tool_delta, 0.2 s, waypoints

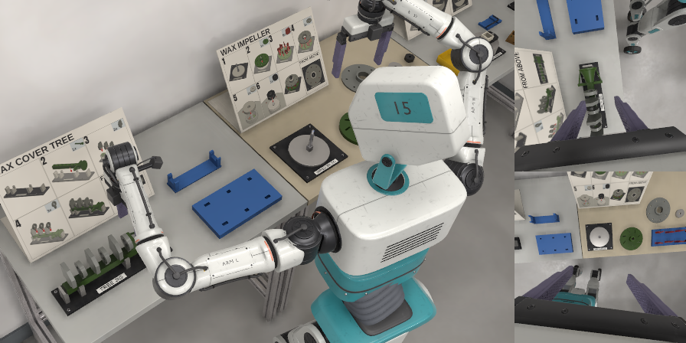R 361 1165 1373, 0 100 0, 89 0 46, 128. L -226 1391 974, 1 100 1, 64 0 -77, 68. Base. Camera 1631, 6 77 64, 100 -7 0

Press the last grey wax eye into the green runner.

done
